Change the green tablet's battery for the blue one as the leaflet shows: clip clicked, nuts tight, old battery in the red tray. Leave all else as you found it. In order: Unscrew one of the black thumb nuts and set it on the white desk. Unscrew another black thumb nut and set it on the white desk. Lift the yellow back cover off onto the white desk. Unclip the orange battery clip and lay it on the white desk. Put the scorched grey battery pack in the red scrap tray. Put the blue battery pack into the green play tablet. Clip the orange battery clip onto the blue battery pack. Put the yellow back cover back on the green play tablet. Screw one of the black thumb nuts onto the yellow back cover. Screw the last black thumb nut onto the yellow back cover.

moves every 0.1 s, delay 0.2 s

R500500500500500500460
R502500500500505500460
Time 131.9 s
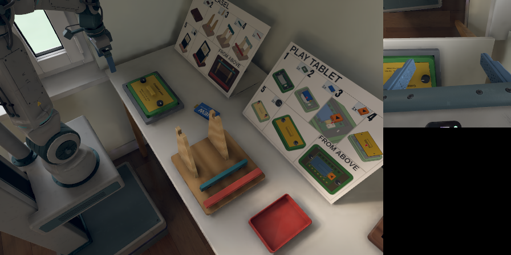C553 R413647439500600501442499581110e397553360

R505501500500514500460
R511502500499527500489
R517503500499541500500
R521504500500551499500
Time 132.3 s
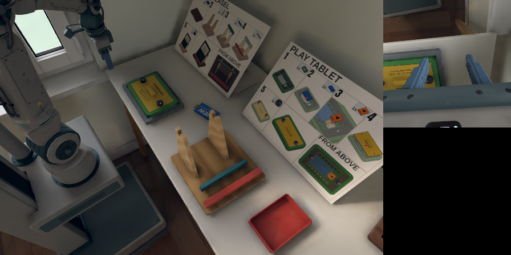C553 R415648439500600500458500591060e398553361

R523505500500557499500
R523505500500560499500
R524505500500561500500
R523504500501560500500
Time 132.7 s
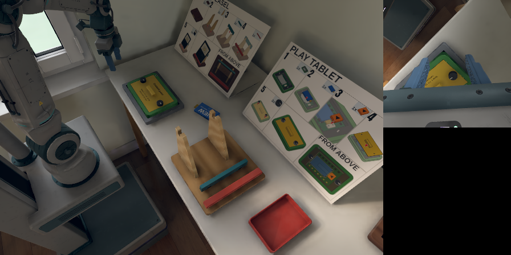C553 R423649440500600500522500598060e400554363

R523504500500560499500
R524505500500561499500
R524505500500561499500
R519504500500548500500
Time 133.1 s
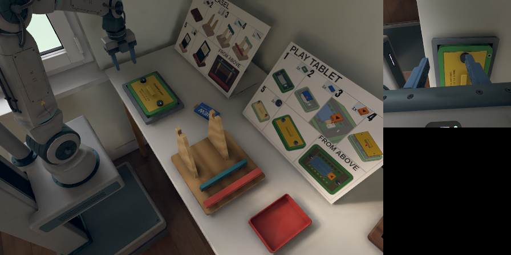C553 R432651440500600499588500548060e403554366

R511502500500529500500
R505501500500516500500
R504500500500511499500
R504501500500510499500
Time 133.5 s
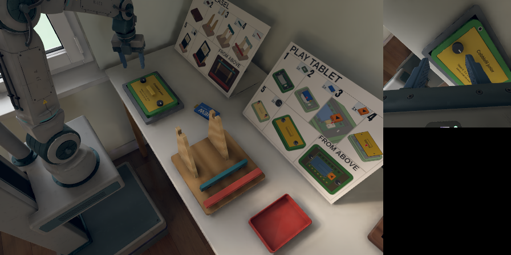C553 R439653440499600500600501492060e406555369

R504501500500510500500
R504501500500510500500
R505501500500510500500
R504501500500510500500
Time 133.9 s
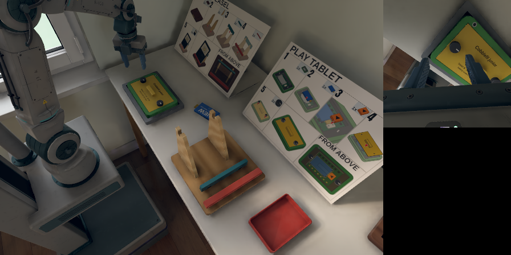C553 R441653440500600500597500476060e406556370

R504501499500511500500e492500506
R504501500500511500500e484501511
R503501501500510500500e480501514
R504501500500510500500e482502514
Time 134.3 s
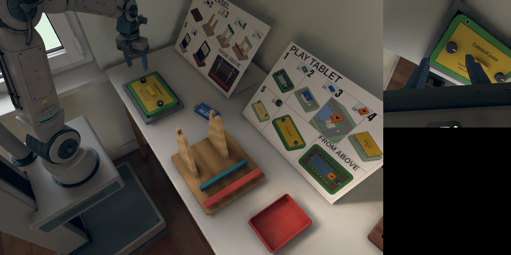C553 R443653440500600500593500463060e406556371

R505500499500511499500e482502514
R504500499500508499500e486503510
Re492502505
R501500500500501500500
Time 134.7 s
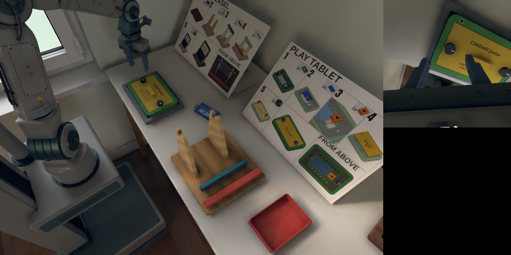C553 R444654441500600500586500449060e396557377

hold
R500500500
R501502499500500500476
R501509498
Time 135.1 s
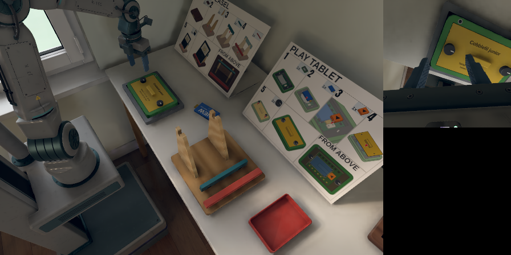C553 R444654441500600500586500449060e396557378

R500518498
R500528498
R501534497
R501531497
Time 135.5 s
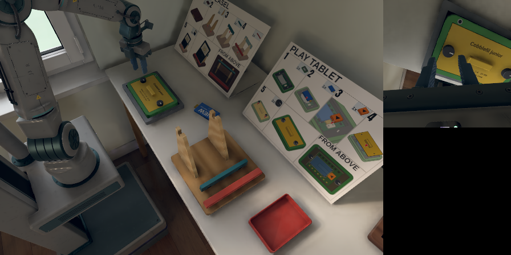C553 R444659440500600500586500449036e396558379

R500522499
R500511500
hold
hold
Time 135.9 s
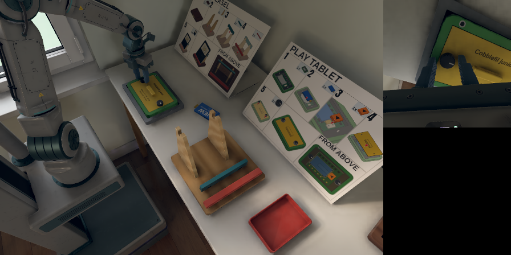C553 R445670439500600500586500449036e397560386

hold
R500500500500500500464
hold
hold
hold
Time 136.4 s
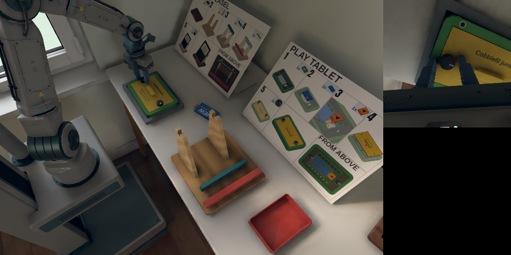C553 R445670439500600500586500449031e397560386

hold
R500500500500489500500
R500500500500471500500
R500500500500453500500
R500500500500442501500
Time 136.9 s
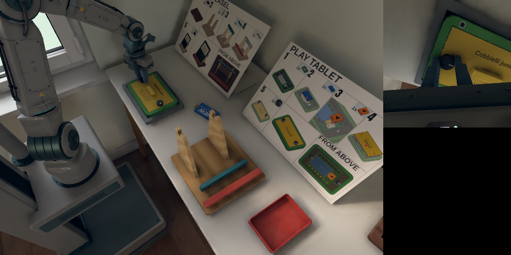C553 R445670439500600500590500457024e398560386

R500500500500437501500
R500500500500436501500
R500500500500436501500
R500500500500436501500
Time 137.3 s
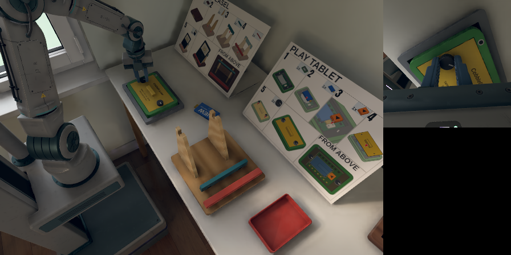C553 R445670439500600500597500524024e400559384

R500500500500436501500
R499500500499437501500
R499500500499437501500
R499500500499436501500
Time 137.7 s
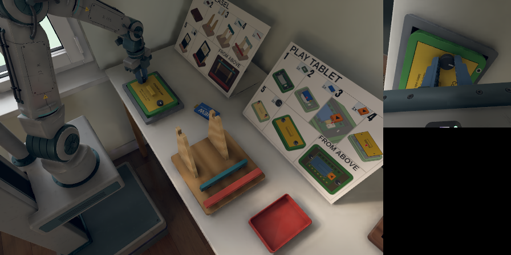C553 R445670439501600501532499595024e405559381

R500500500499436501500
R500500499499436501500
R500500499499436501500
R500500499500436500500
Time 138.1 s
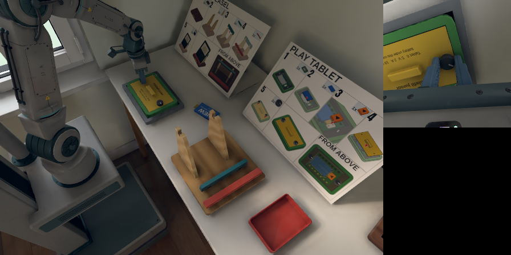C553 R445670439500600500447500585024e408559379

R500500500500436500500
R500500500500436500500
R500500500500436501500
R500500500500436501500
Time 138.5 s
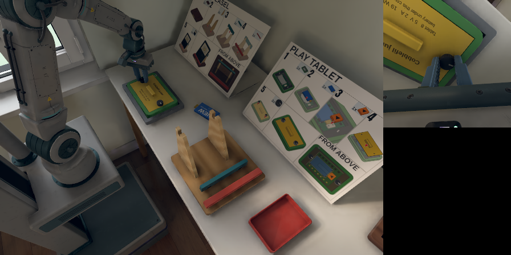C553 R445670439500600500402500522024e410559378

R500500500500436501500e504500499
R500500500500436501500
R500500500500436500500
R500499500500436500500
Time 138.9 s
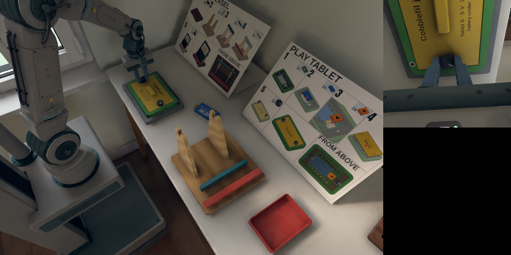C553 R445670439500600500422500438024e412559377

R500499500500437501500
R500499500500436501500
R500499500500436500500
R500499500500436500500
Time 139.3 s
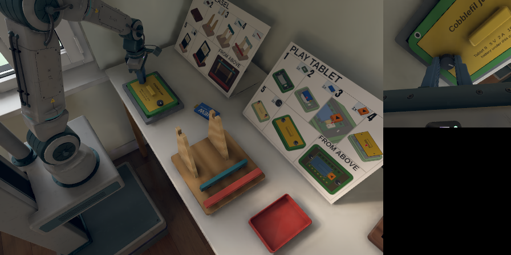C553 R445670439500600500499500400024e415559375

R501499500500447500500
R501499500500462500500
R500500500500473500500
R499500500500477500500e516503493
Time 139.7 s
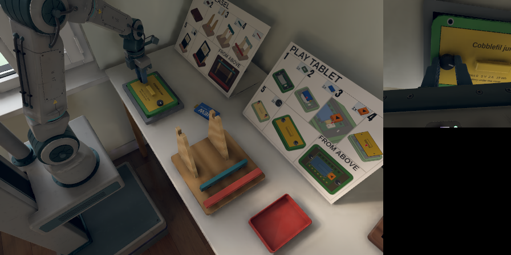C553 R445670439500600500574500433024e418559374

R500500500500481500500e525505488
R501499500
R500499500500497500500
hold
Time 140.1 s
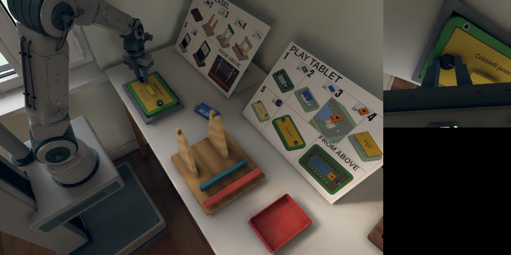C553 R445670439500600500593500463024e425560370

hold
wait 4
R500498500
hold
hold
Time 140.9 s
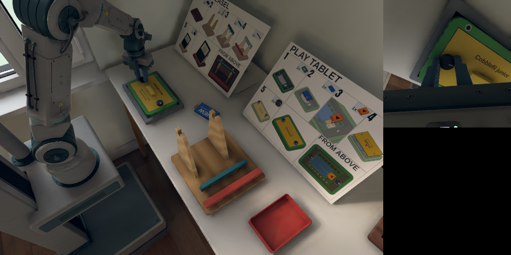C553 R445670439500600500593500464024e425560370

hold
R500499500500500500510
hold
hold
hold
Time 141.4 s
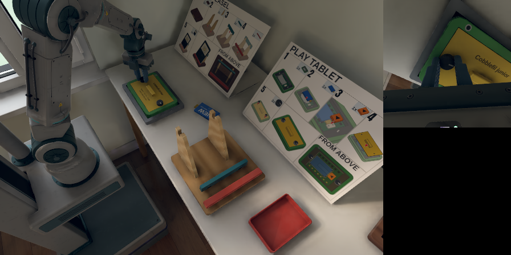C553 R445670439500600500593500464034e425560370

R500500499500506500500
R500500499500523500500
R500500500500542500500
R500500500500555500500
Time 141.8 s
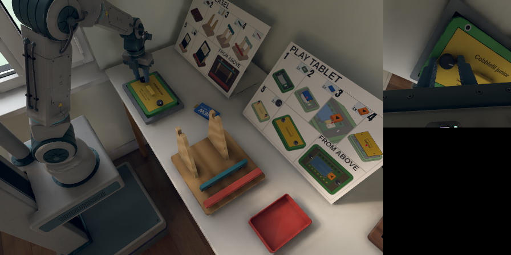C553 R445669439500600500592500462034e425560370

R500500500500561500500
R500500500500563500500
R500500500499564500500
R500500500499564500500
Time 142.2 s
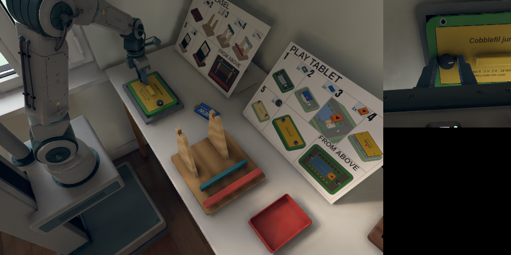C553 R445669439500600500547500412034e421559372

R500500500500564499500
R500500499500564499500
R500500499500564500500
R500500500500564500500
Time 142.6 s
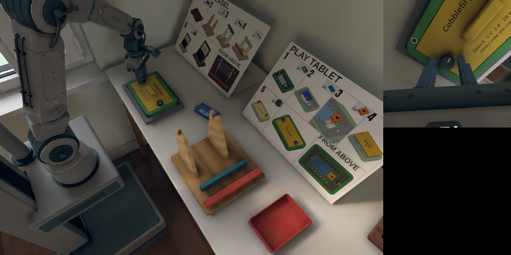C553 R445670439500600500460500408034e418559374

R500500500500564500500
R500500500500563499500
R500500500500563500500
R500500500500564500500
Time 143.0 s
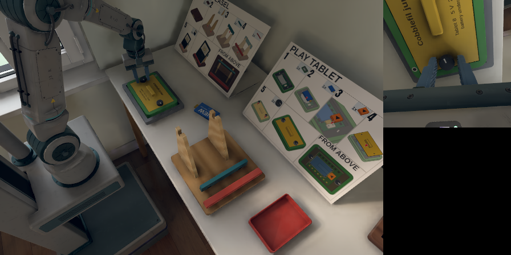C553 R445670439500600500404500473034e414559375

R500500500500564500500
R500500500499564500500
R500500500500564500500
R500500500500564500500
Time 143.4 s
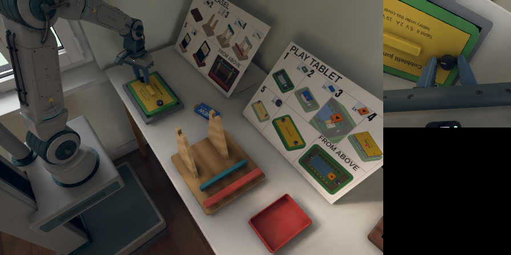C553 R445670439500600500418500558034e412558377

R500499499500564499500
R500500500500564500500
R500500500500564500500
R500500500500563500500
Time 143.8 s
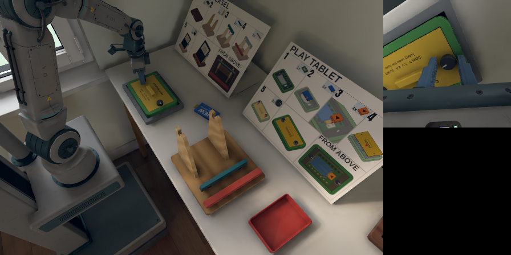C553 R445669439500600500494500600034e409558378

R500500500500563499500
R500500500500564499500
R500500500500564500500
R501500500500564500500
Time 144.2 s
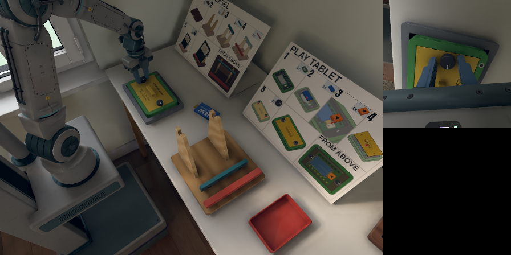C553 R445669439500600500573500568034e406558380

R501500500500562500500
R500500500500556499500
R500499500500543499500
R500499500500524500500
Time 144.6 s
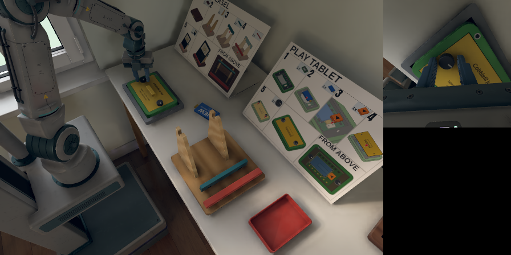C553 R445670439500600500599500486034e404559382

hold
hold
hold
hold
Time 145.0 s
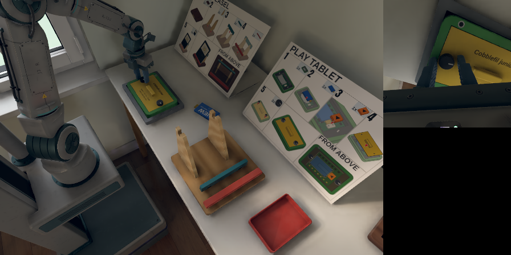C553 R445669439500600500585500448034e402559382

hold
R499501499
hold
R500501500
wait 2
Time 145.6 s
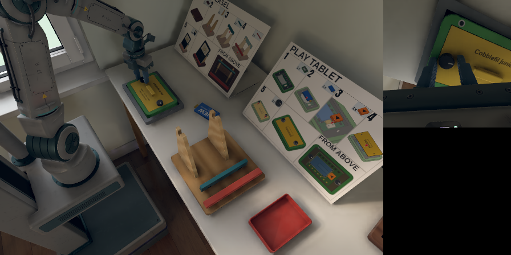C553 R445670439500600500586500448034e402559382

hold
R500500500499500500466e496501503
R499500501499497500500
R499500501500481500500
R500500500500463500500
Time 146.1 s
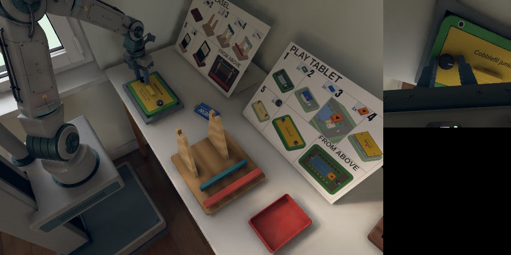C553 R445670439500600500586500449024e402559383

R500500500500448500500
R500500500500441501500
R499500500500437501500
R499500500500436501500
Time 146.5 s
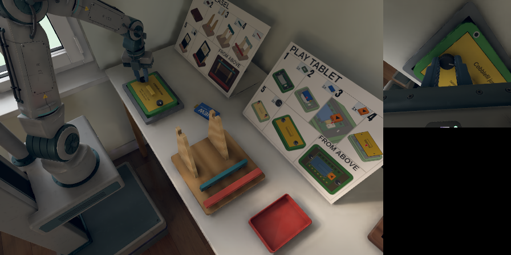C553 R445670440500600500600500500024e403559382

R499500500500436501500
R499500500500436501500
R499500500499436501500
R499500499499436501500
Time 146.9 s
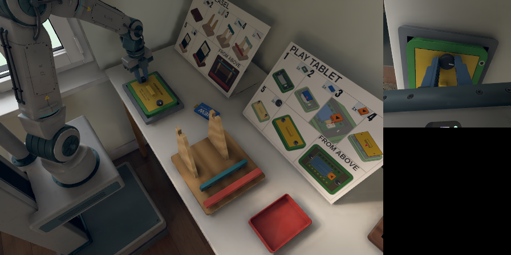C553 R445670440501600500563499578024e406559380

R499500499499436502500
R499500499499436502500
R500500500499436501500
R500500500499437500500
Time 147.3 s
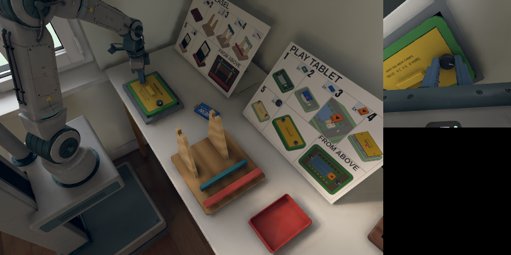C553 R445670439500600500479500598024e409558378

R500500500499437500500
R500500500500436500500
R500500500500436500500
R500500499500436500500
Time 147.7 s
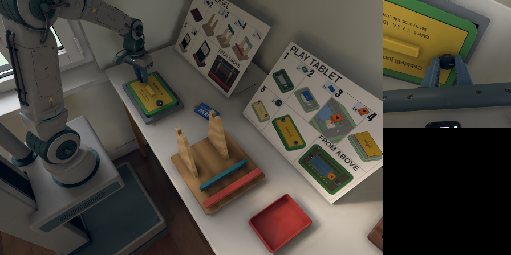C553 R444670440500600500406500535024e412559377

R501500499500436500500
R501500499500436501500
R501499500500436501500
R500499500500436500500
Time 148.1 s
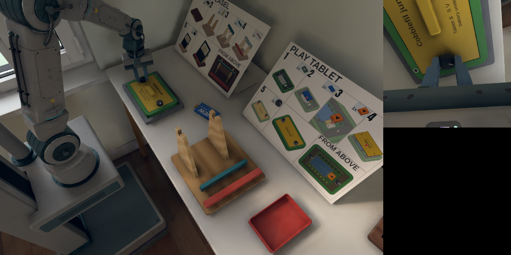C553 R444670439500600500409500459024e414559375

R500499500500436500500
R500499500500436501500
R500499500500436501500
R500499500499436500500
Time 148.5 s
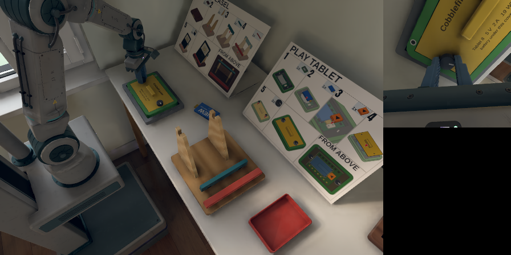C553 R445670439500600500475500403024e417559374

R500499500500436500500
R500499500500438500500e507501497
R500499499500443500500
R500499500500451500500
